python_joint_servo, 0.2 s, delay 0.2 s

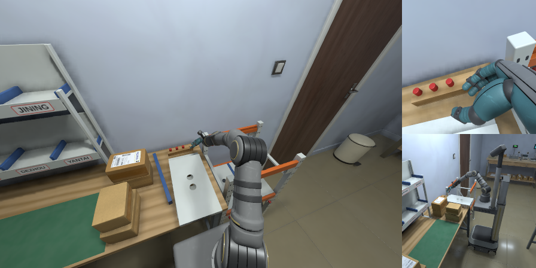R joints 30 42 19 90 56 26 -12, 624 -20 114, 19 79 -59, 83 -45 -34, 30, tips 13 18 104, 18 61 105, 3 61 105. Torso joints 527. Base. Camera 21 130 711, 73 -25 -63, -33 -94 0
arm.servo_j([0.527, 0.727, 0.325, 1.573, 0.976, 0.461, -0.203])
arm.gripper.move(0.030)
arm.move_thumb(0.013, 0.018, 0.104)
arm.move_index(0.018, 0.061, 0.105)
arm.move_middle(0.003, 0.061, 0.105)
torso.move(0.527)
base.move(0.000, 0.000, 0.000)

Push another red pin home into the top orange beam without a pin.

arm.servo_j([0.446, 0.751, 0.313, 1.498, 0.829, 0.443, -0.355])
arm.move_middle(0.003, 0.060, 0.105)
